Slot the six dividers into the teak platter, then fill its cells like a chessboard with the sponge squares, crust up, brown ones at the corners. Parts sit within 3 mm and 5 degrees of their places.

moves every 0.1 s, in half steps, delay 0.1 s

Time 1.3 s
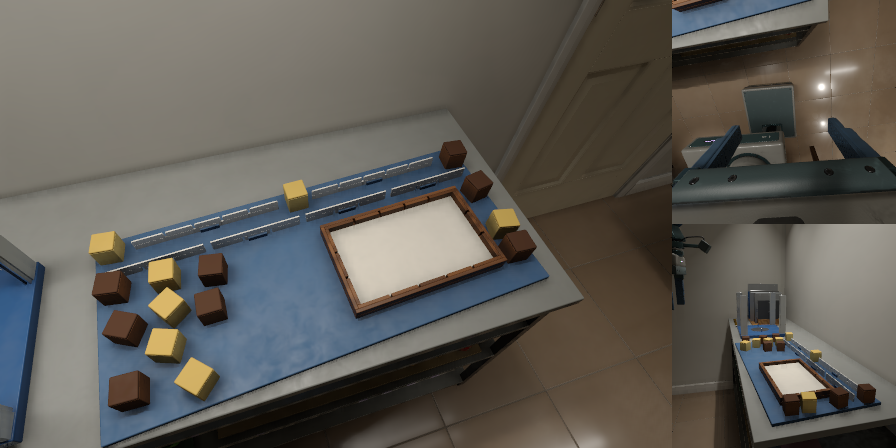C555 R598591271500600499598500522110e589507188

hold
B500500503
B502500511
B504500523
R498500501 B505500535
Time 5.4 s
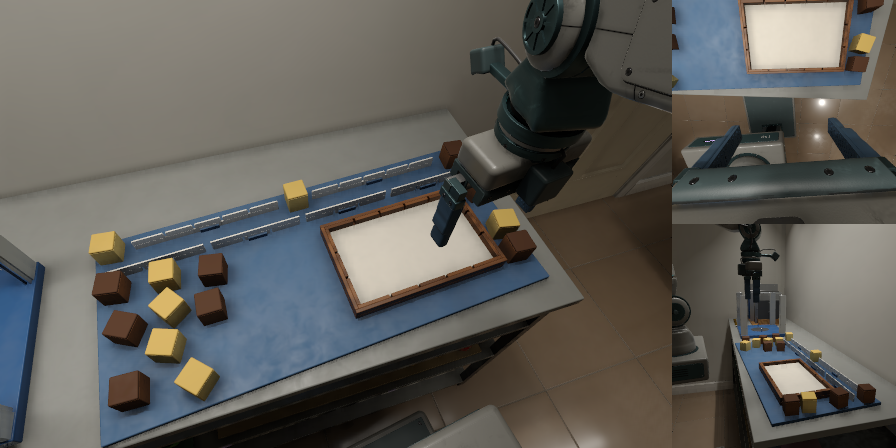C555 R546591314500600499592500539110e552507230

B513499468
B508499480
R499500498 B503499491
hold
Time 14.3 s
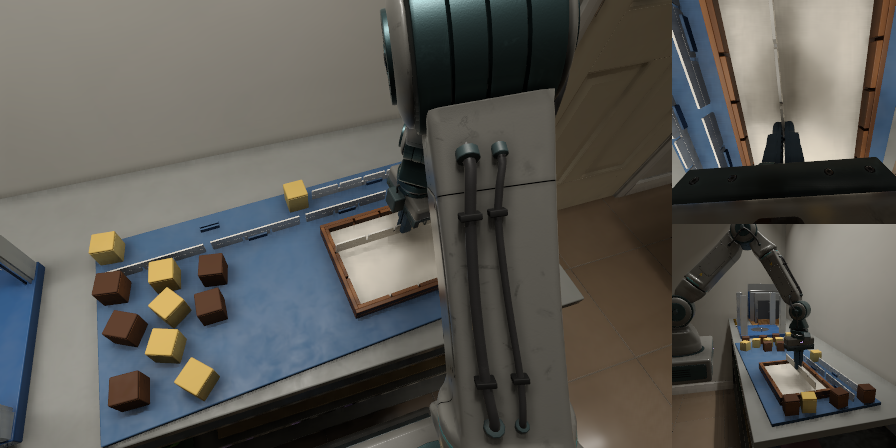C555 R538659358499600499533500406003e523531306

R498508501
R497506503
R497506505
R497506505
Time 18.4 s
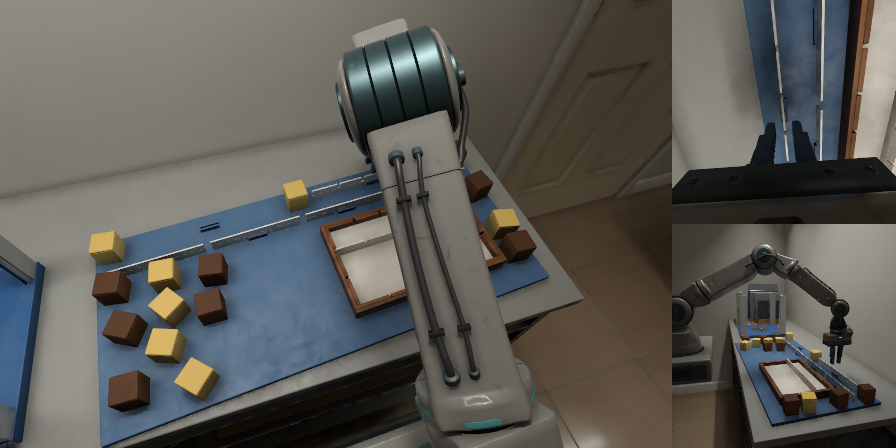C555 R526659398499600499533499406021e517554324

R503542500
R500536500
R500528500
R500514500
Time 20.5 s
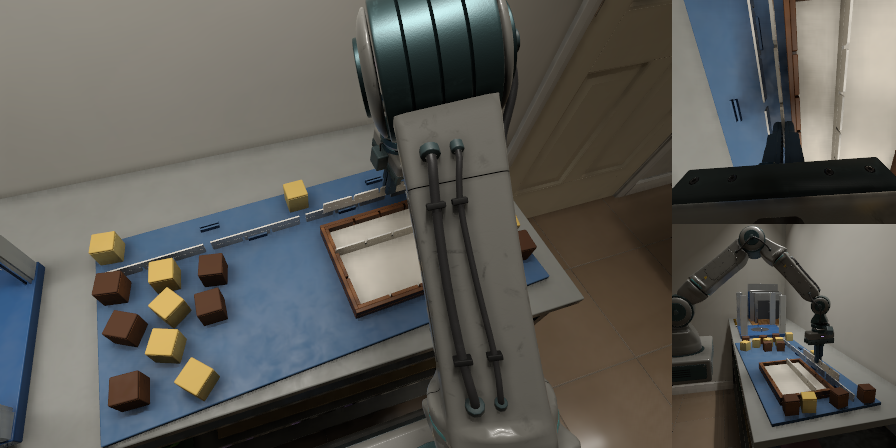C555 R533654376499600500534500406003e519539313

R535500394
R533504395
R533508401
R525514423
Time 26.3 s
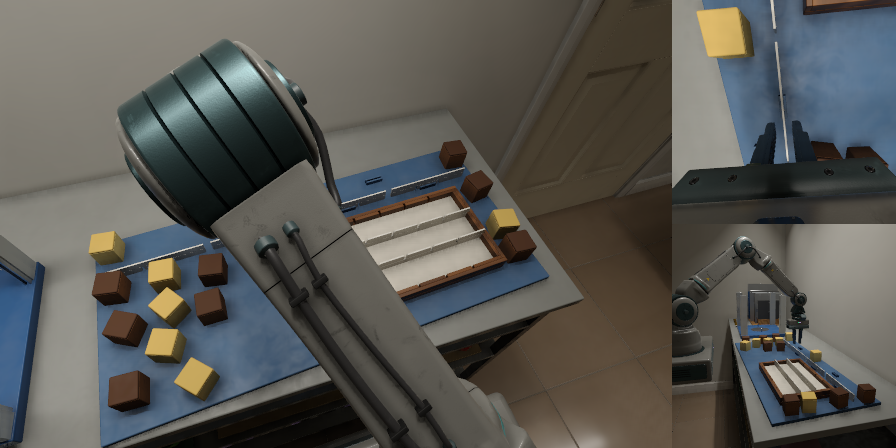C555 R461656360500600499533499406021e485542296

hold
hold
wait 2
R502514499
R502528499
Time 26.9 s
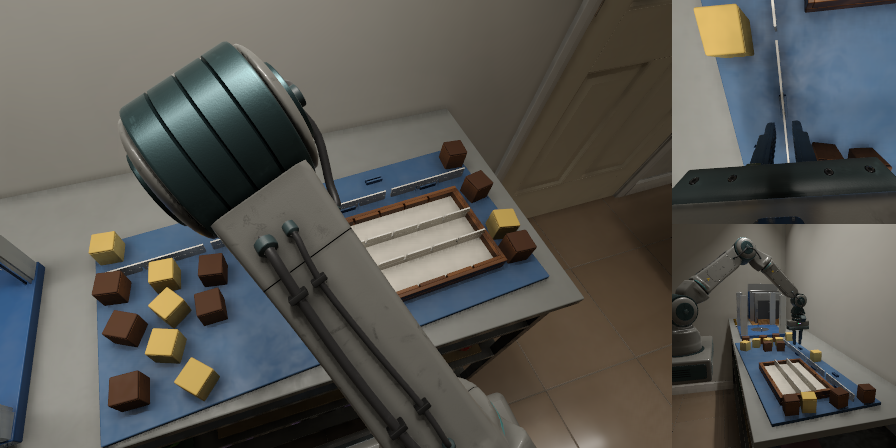C555 R461657361500600499533499406021e485543296

R502540499
R500542500
R500538500
R500528500
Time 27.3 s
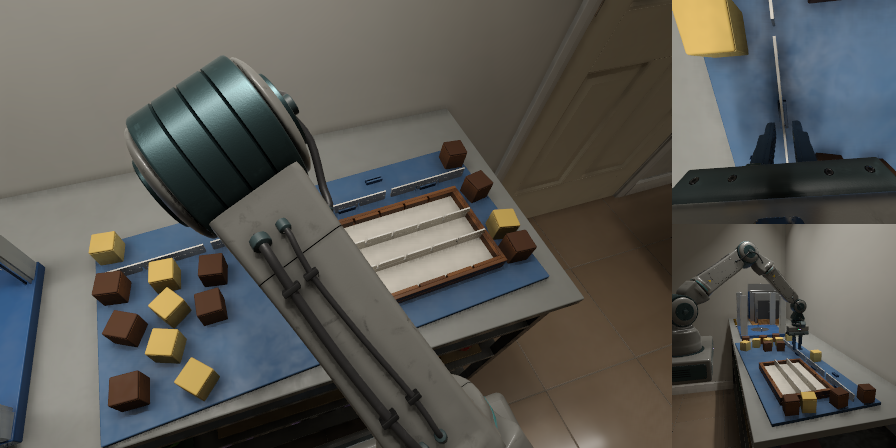C555 R462665360500600499533499406021e483547299

R500514500
hold
hold
R500500500500500500480
hold
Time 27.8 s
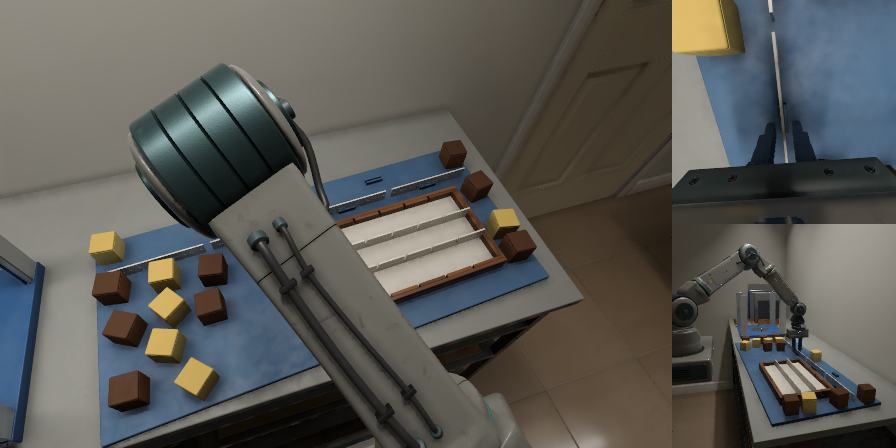C555 R462668360500600499533499406021e483549300

hold
hold
hold
hold
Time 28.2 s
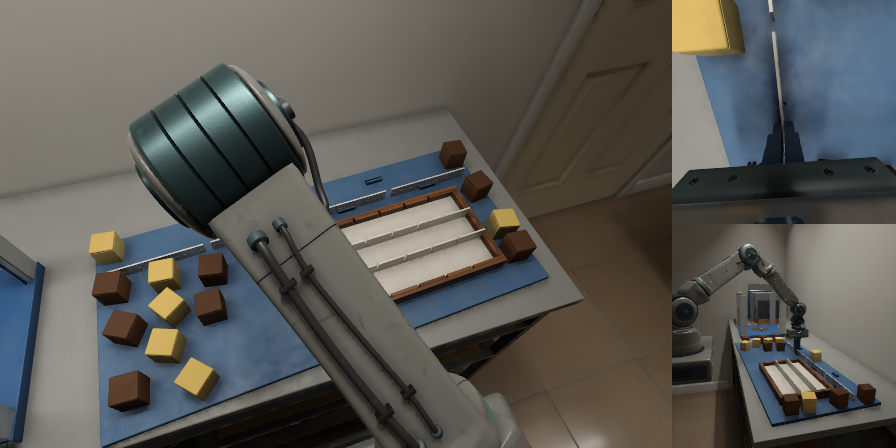C555 R461668360500600499533499406003e483549300

R500480500
R503458500500498500500
R513434500500490500500
R529426497500480500500
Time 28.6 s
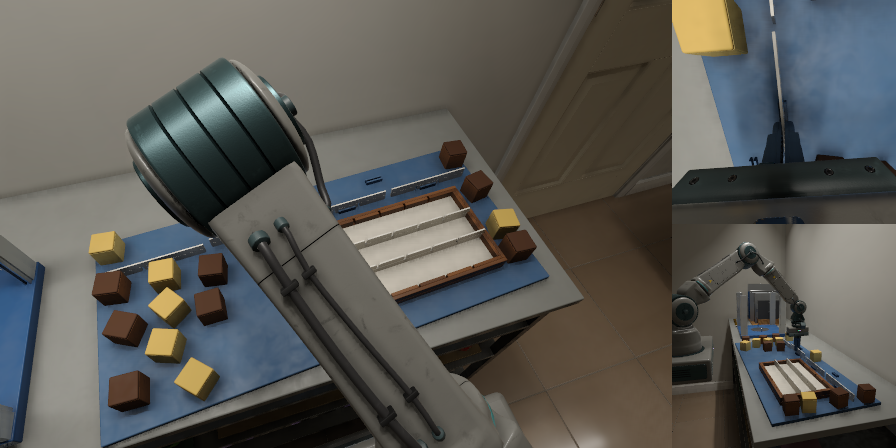C555 R462664361500600499534499406003e483546299

R554440497500472500500
R577466496499464498500
R590488499499462498500
R592496499499462498500
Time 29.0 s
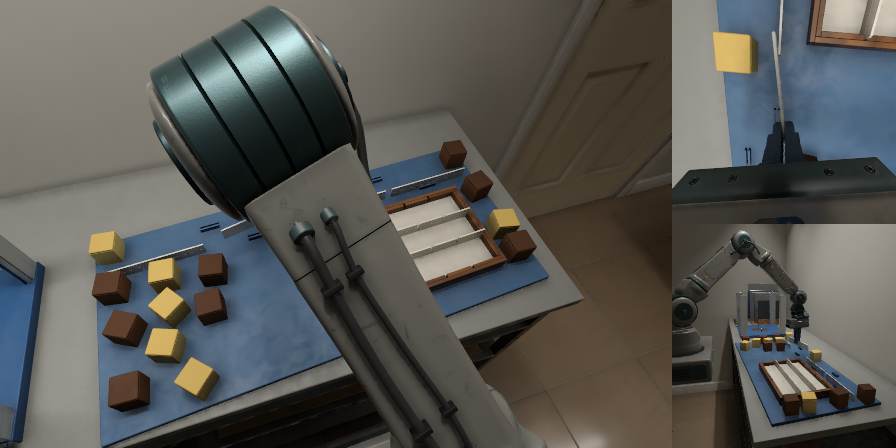C555 R472652360500600499551499414003e492537296

R593498497500462500500
R593500497500462500500
R594500495499462498500
R593500497499462498500
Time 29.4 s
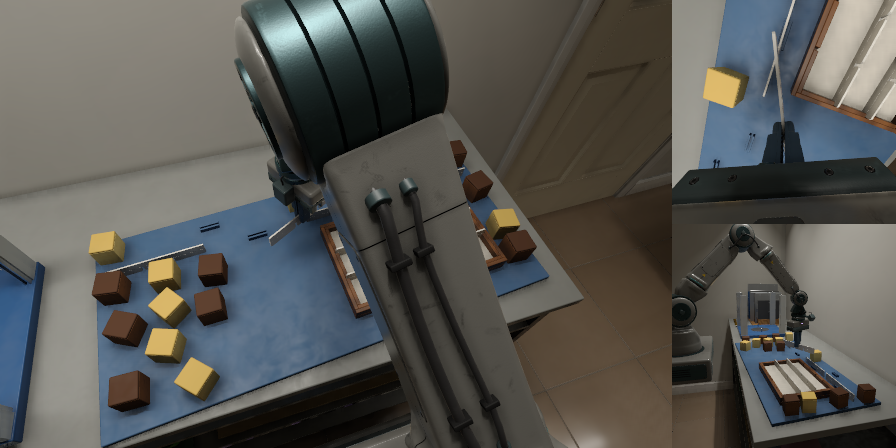C555 R491651360500600499573500432003e504531298

R593500497500460500500
R594500498500460500500
R594500498500462500500
R593500497499462498500
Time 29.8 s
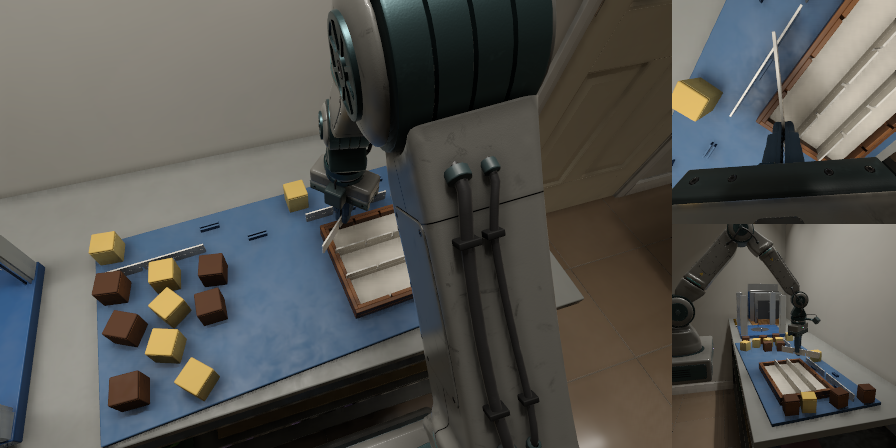C555 R511652359500600499590499455003e517528300

R594500495499462498500
R591500495500462500500
R593498497500462500500
R593500497500462500500
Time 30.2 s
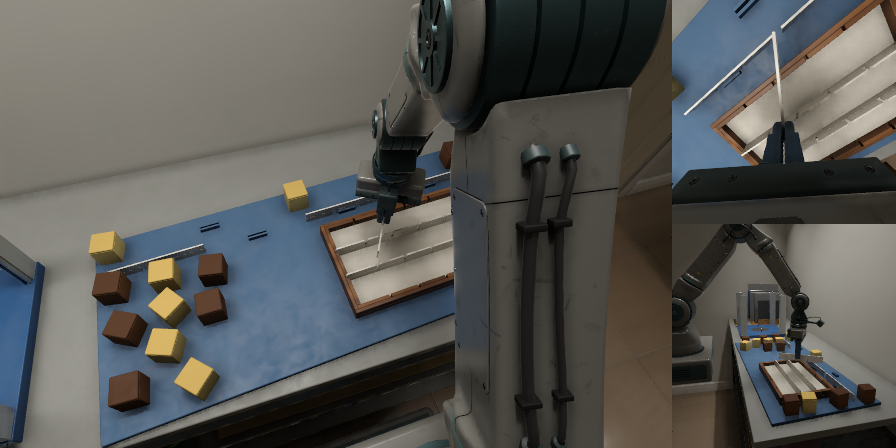C555 R530652358500600499598500482003e529526301

R593500497500462500500
R593502497500462500500
R593504497499462498500
R587508496499462498500
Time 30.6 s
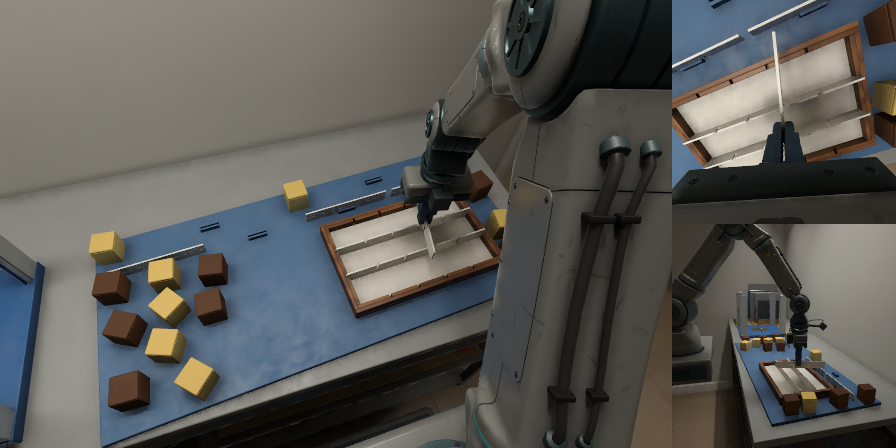C555 R549652358500600500600500510003e541526301

R566514498500470500500
R544518497500478500500
R520514499
hold
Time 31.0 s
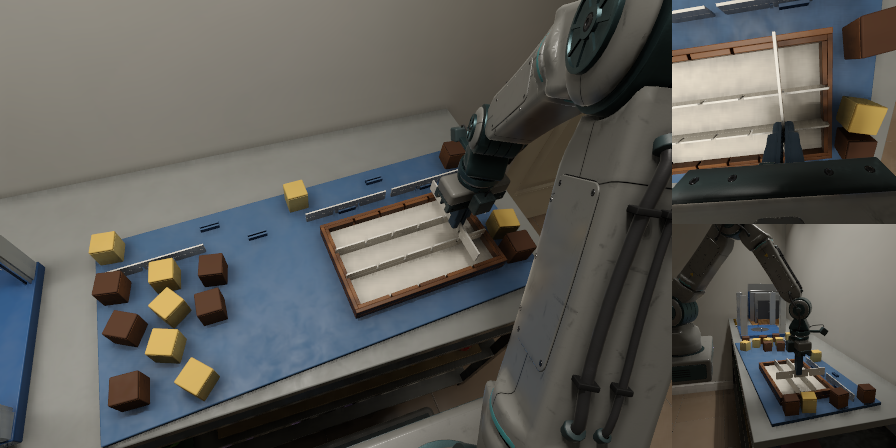C555 R563654357500600499595500531003e551528303

R501500502502500499500
hold
hold
R498506501
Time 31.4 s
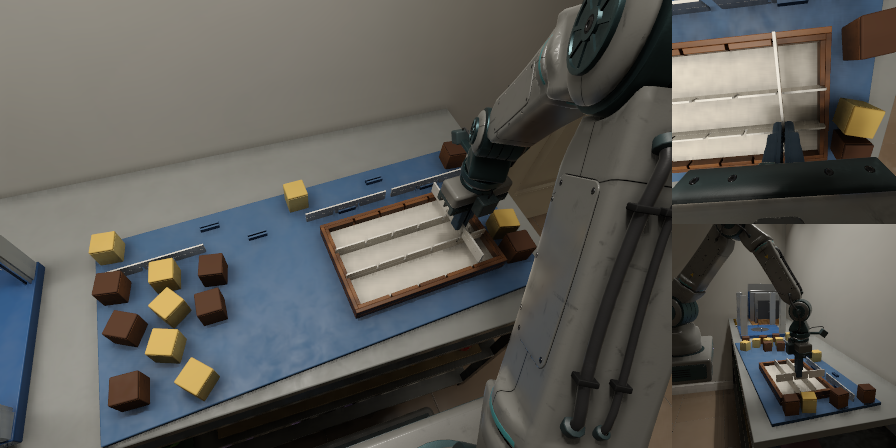C555 R564655357500600499594500533003e552528303

R498514501500498503500
R498520501
R500520500
R499518498
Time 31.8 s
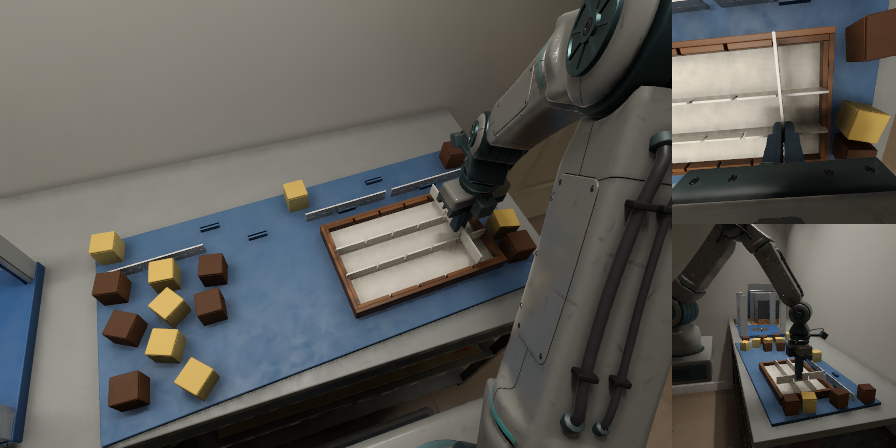C555 R564658357499600499594501534003e553530305

R499514498
R498508501
R497506500
R494506499
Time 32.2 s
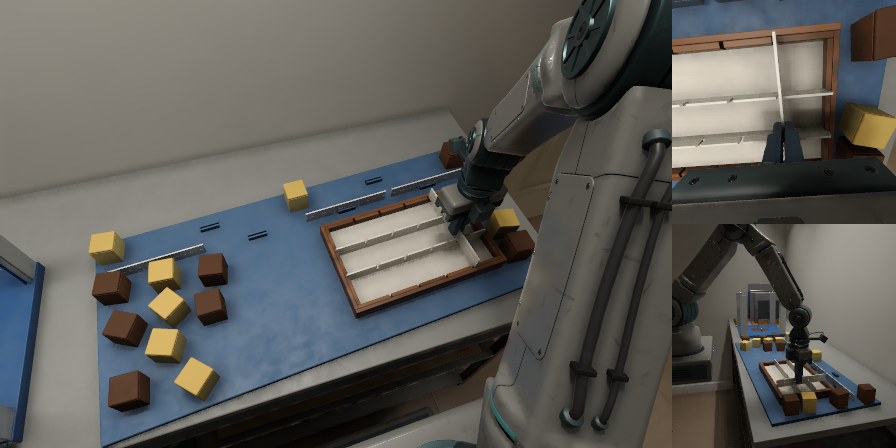C555 R564660357499600499594501534003e553531306

hold
R493506498500500500500
hold
R499508498
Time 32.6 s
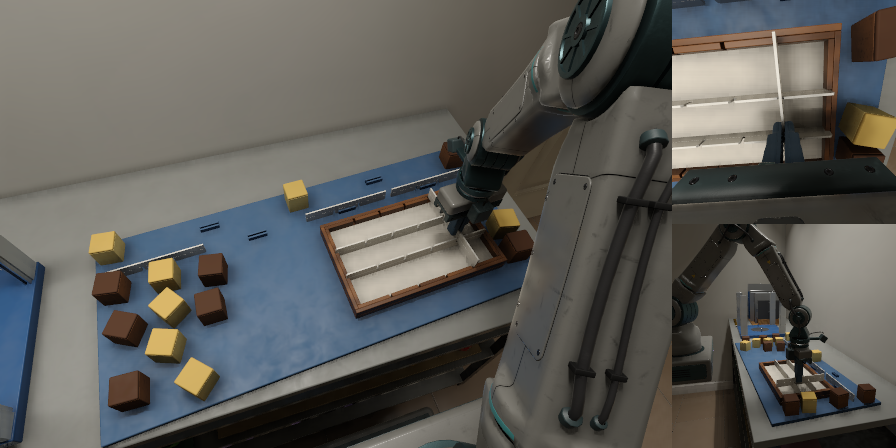C555 R563660357500600500594500534003e552531306

R503506500
R503510500
R501512502
R500514500
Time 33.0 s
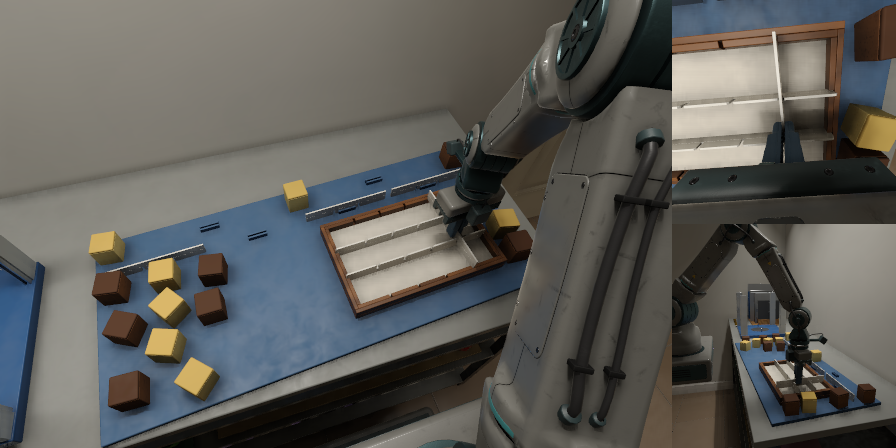C555 R563662357500600499594501534003e553532307

R500510500
R500506500
hold
hold
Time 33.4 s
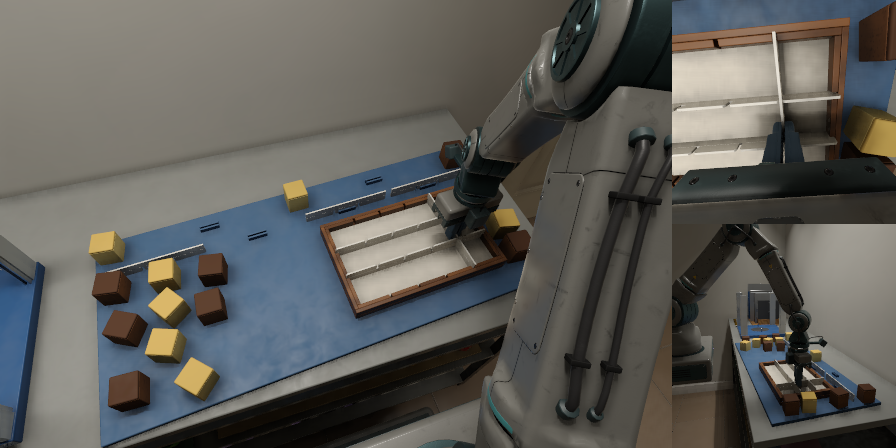C555 R563664357500600500594501534003e553533308

R500500500500500500512
hold
hold
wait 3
R500478500
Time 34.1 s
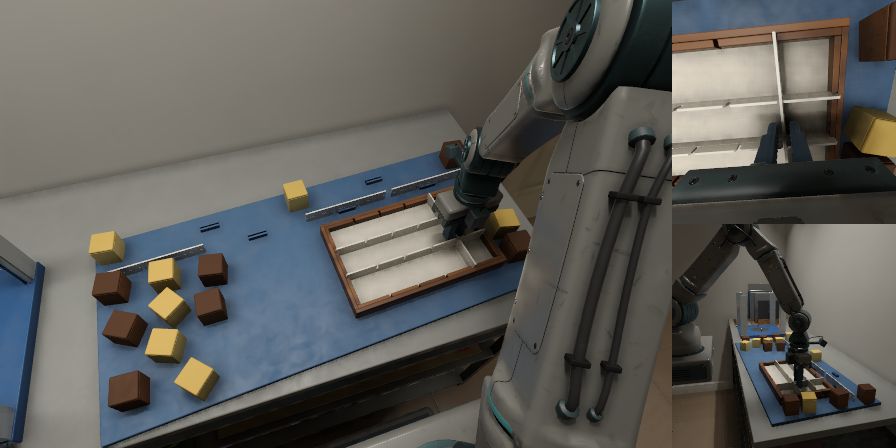C555 R563664357500600500594501534015e553533308

R497452500
R492422499500496500500
R477410498500488500495
R443428497500478500500
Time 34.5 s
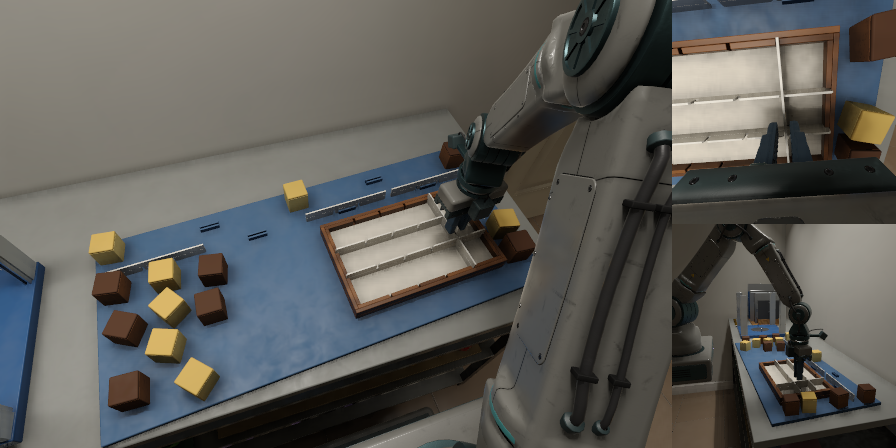C555 R563655357500600500594501534015e551528303

R408458492500472500500
R390484492500468500500
R386496493500466500500
R387500491500466500500
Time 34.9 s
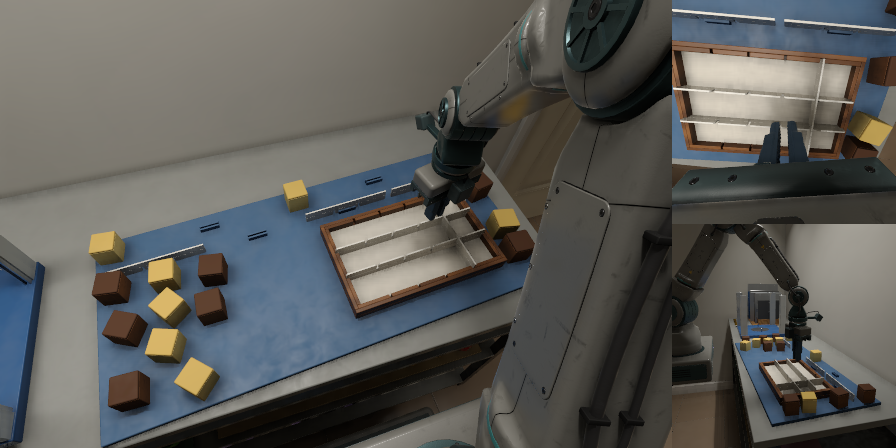C555 R547644356500600500586500551009e544522296

R384500491500466500500
R386500493500466500500
R386500493498466501500
R387500491500466500500
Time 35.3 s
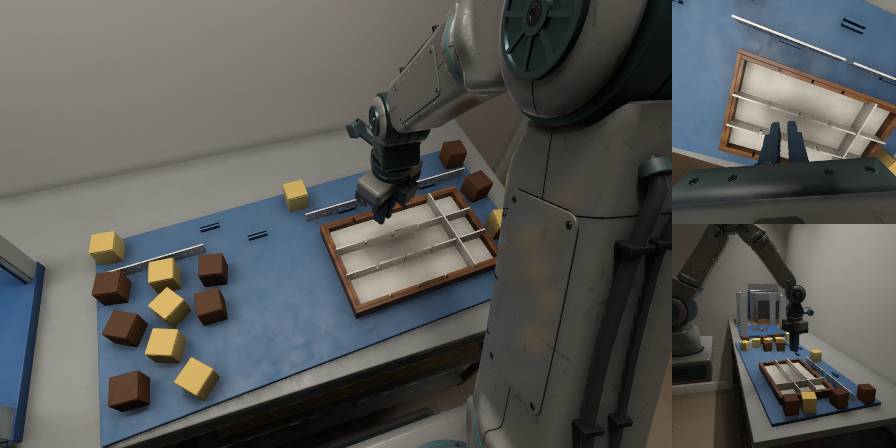C555 R523644354500600500570500571009e535521295

R386500490500466500500
R386500490500466500500
R387502491500468500500
R387500491500468500500
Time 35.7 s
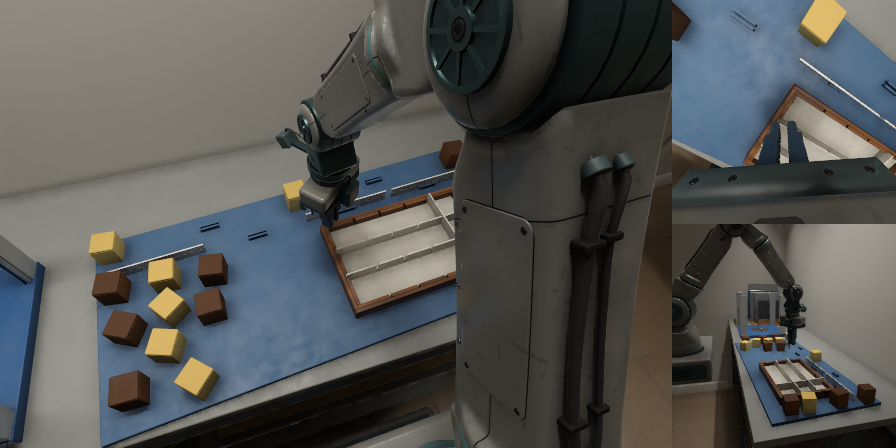C555 R499644352501600500551500586009e526523297

R387500491500466500500
R386500493500466500500
R387502491500466500500
R386500490498466501500
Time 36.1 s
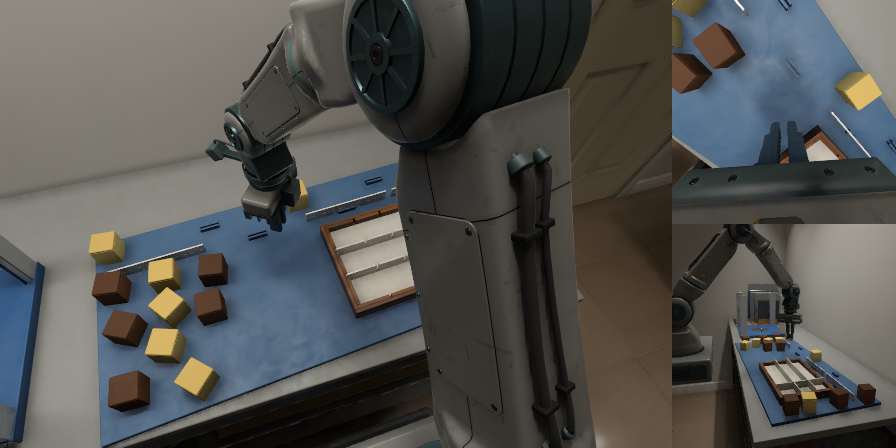C555 R479644351501600500531500595009e516527300

R387500491501466502500
R387500491501466502500
R386500490500466500500
R386502490500468500500
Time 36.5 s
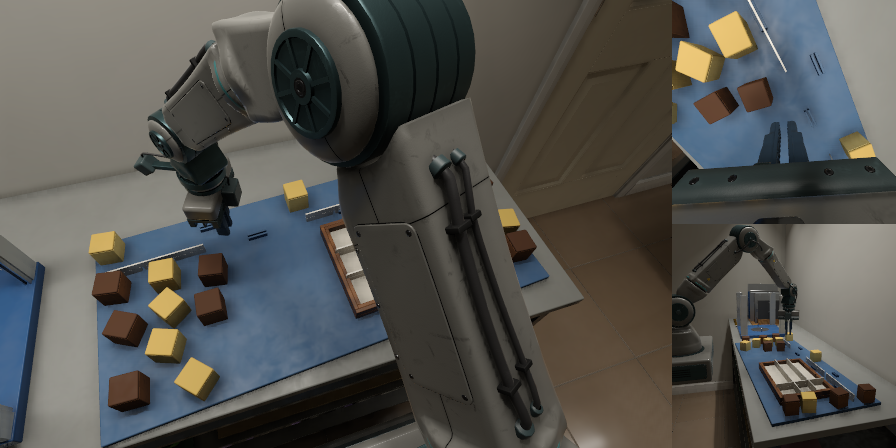C555 R455645349501600500507500600009e506534303

R388508493500468500500
R396526492500466500500
R410546494500468500500
R441556494500474500500
